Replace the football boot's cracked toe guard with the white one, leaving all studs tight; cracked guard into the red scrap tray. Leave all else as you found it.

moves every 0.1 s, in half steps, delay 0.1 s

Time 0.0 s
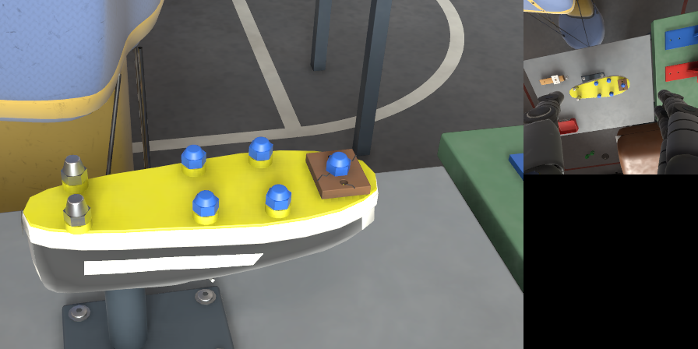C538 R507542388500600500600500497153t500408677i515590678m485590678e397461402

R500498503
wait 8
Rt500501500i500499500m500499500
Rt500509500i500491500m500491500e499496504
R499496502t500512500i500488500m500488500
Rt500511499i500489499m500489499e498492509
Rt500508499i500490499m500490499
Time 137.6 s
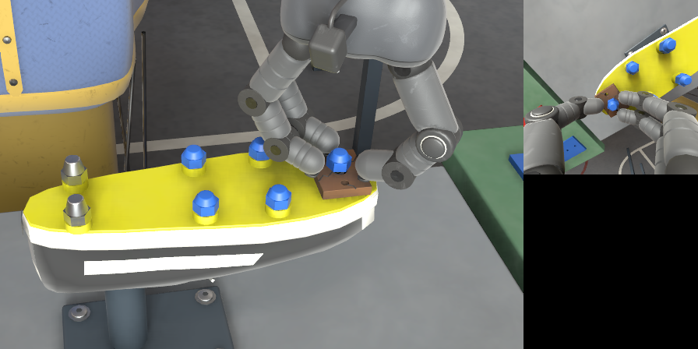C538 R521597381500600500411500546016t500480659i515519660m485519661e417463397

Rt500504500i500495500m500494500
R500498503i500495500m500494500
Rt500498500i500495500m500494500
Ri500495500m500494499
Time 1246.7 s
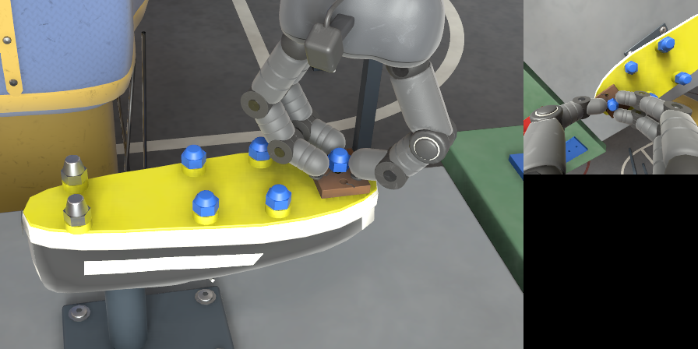C538 R521597381500600500411500546009t500483659i515515660m485514660e416464396

Rt500499500i500495500m500495500
R499498502i500494500m500499500
R499498502500498500500t500500499i500499499m500499499
R502498501500496500500t500503498i500499498m500498498
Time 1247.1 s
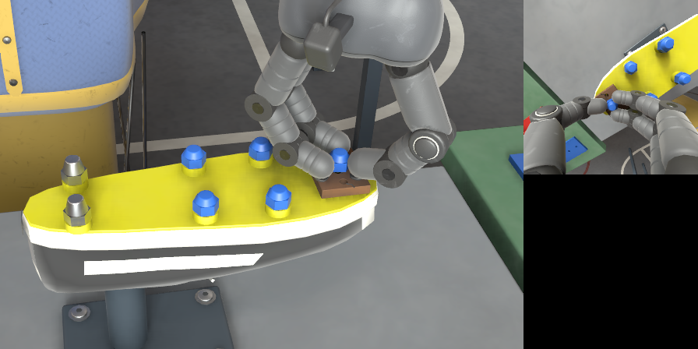C538 R520597381500600500411500546006t500483659i515511661m485511661e416464396

R502498501500496500500t500505498i500498498m500497498
R502498501500496500500
Rt500501500i500499500m500499500
R499498502499498502500t500497500i500500501m500501500
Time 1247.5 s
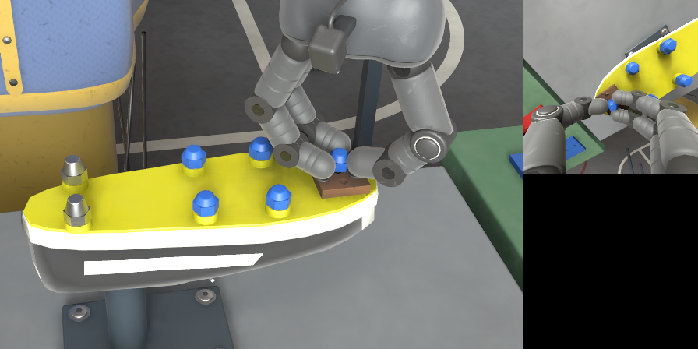C538 R521597381500600500410500543004t500485658i515512661m485511660e416464396

Rt500496500i500502500m500503500
Rt500495500i500503500m500504500
Rt500495500i500505500m500505500
Rt500496500i500509499m500509500
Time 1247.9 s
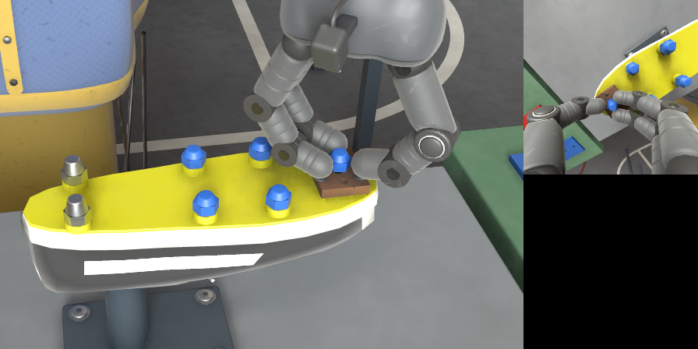C538 R521597381500600500410500543011t500480658i515514661m485514660e417464397

Rt500498500i500507499m500507500
Ri500504500m500504500
Ri500501500
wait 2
R500496503500502500500
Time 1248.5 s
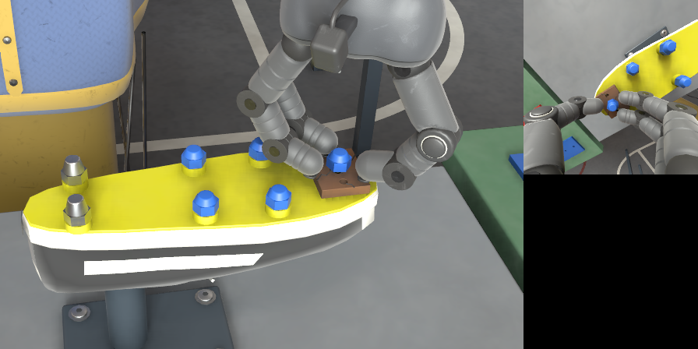C538 R521597381500600500410500543021t500477658i515521660m485521660e417464397

R500496503500506500500t500505501i500496500m500496500
Ri500495500m500495500
Rt500505500i500495500m500495500
Rt500504500i500495500m500495500
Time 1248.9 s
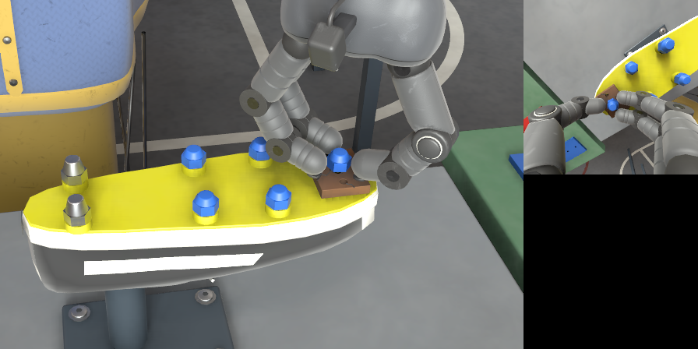C538 R521597381500600500411500545013t500482659i515517660m485517660e417464396

Rt500503500i500495500m500495500
Rt500503500i500495500m500495500
Rt500499500i500495500m500495500
Ri500500499m500494500
Rt500501499i500499499m500499499
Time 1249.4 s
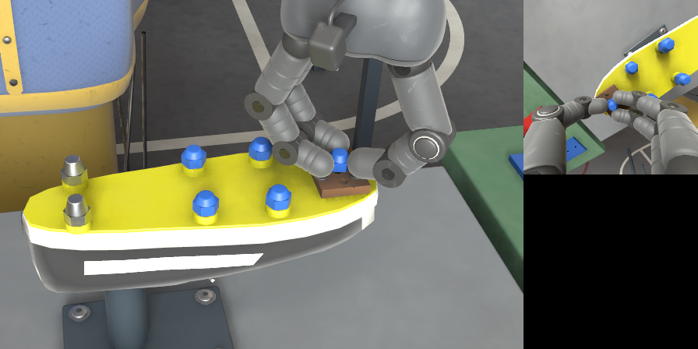C538 R521597381499600500411500545006t500483659i515512661m485511661e417464396

R500500503498498499500t500504498i500498498m500499498
R502500501498496499500t500506497i500496498m500498497
R500498503500496500500t500503499i500498499m500499499
Rt500499500i500499500m500499500
Rt500498501i500501501m500501501
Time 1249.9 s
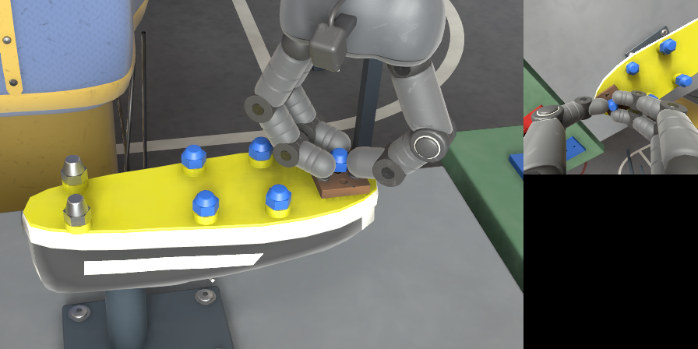C538 R521597381500600499410500543004t500485658i515512660m485511660e417464397

R499498502t500496500i500503500m500502500
Rt500496500i500504500m500504500
Rt500495500i500505500m500505500
Rt500496500i500507500m500510500
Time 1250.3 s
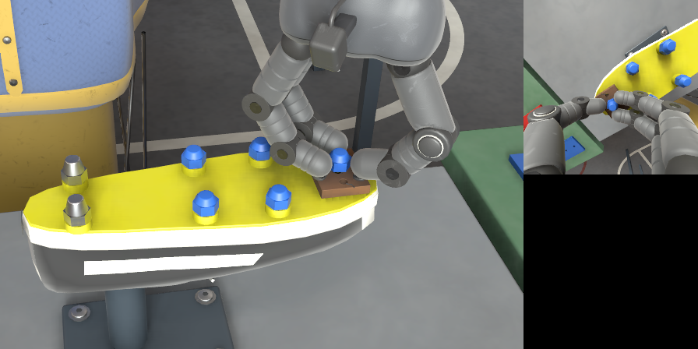C538 R521597381500600500410500543011t500481659i515515660m485514660e417464397

Rt500498500m500507500
Rm500504500
Ri500501500
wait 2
R500498503500502500500
